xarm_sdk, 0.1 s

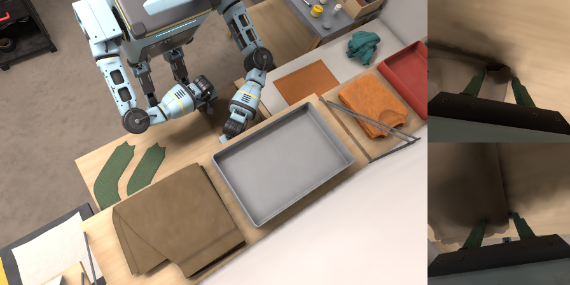R 337 54 782, 0 16 -99, 0 -99 -16, 59. L 558 57 783, -1 16 -99, 1 -99 -16, 59. Base. Camera 835 -363 1988, -25 27 -93, 53 84 10
right.set_servo_cartesian([337.3, 54.5, 781.8, -170.5, 0.2, 0.0])
right.set_gripper_position(459)
left.set_servo_cartesian([558.3, 57.3, 783.4, -170.9, 0.3, 0.5])
left.set_gripper_position(457)
base.move(0.0, 0.0, 0.0)

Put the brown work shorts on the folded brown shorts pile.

right.set_servo_cartesian([337.6, 54.5, 775.3, -170.7, 0.1, 0.0])
left.set_servo_cartesian([559.1, 56.6, 776.3, -171.0, 0.2, 0.4])
left.set_gripper_position(453)
base.move(0.0, 0.1, 0.0)
